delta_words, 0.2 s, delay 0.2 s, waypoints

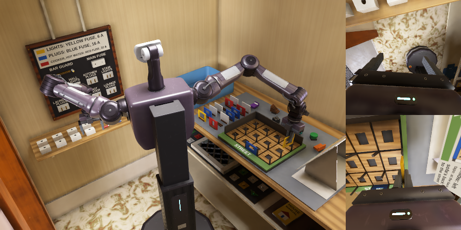R 557 1050 1245, -8 99 -6, 56 0 -83, 5. L -576 1038 1435, 0 100 0, 95 0 30, 110. Base. Camera 1189, -4 56 83, 100 8 0

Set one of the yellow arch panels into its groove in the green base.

R down 9 close 5 L left 1 tipaway 0 B500500500
